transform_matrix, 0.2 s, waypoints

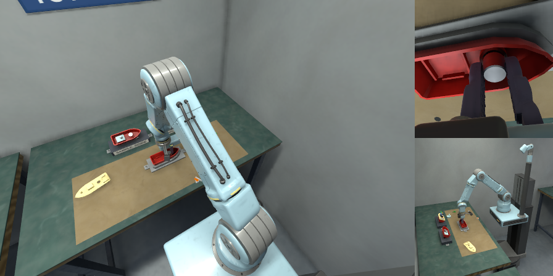R 548 62 41, 1 1 -100, 2 -100 -1, 20. Base. Camera 8 145 714, 58 -34 -74, -50 -86 0
matrix: 1.000 0.015 0.010 0.548 0.015 -1.000 0.006 0.062 0.010 -0.006 -1.000 0.041; gripper: 0.020
base: 0.000 0.000 0.000

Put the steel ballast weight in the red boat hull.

matrix: 1.000 0.015 0.009 0.548 0.015 -1.000 0.006 0.062 0.009 -0.006 -1.000 0.035; gripper: 0.000
